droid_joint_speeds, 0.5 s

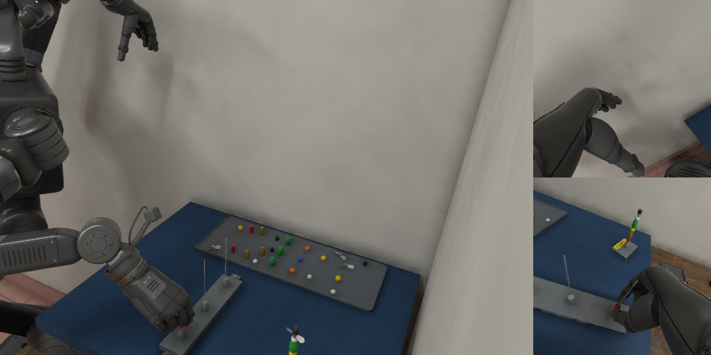R joints 111 144 -107 129 -127 57 -117, 190 -586 67, 28 13 -95, 42 -91 0, 3, tips 15 35 124, 16 60 125, 6 45 64, -10 41 57, -22 41 52. L joints 161 -11 -92 72 119 -115 104, 298 -96 469, 1 10 -99, -85 -52 -6, 96, tips 15 12 123, 21 -106 124, 4 -106 125, -13 -107 122, -28 -104 102. Torso joints 242. Base. Camera -30 -1172 693, 50 74 -45, 84 -54 6

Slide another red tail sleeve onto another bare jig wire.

[-0.24, -0.10, 0.69, 0.06, 0.51, 0.31, -0.02, 0.87, 0.000, -0.010, 0.000, -0.002, 0.008, 0.000, 0.000, -0.002, 0.010, 0.002, -0.005, 0.012, 0.001, -0.004, 0.011, 0.00, 0.00, 0.00, 0.00, 0.00, 0.00, 0.00, 0.00, 0.000, 0.000, 0.000, 0.000, 0.000, 0.000, 0.000, 0.000, 0.000, 0.000, 0.000, 0.000, 0.000, 0.000, 0.000, -0.001, 0.000, 0.000, 0.000]
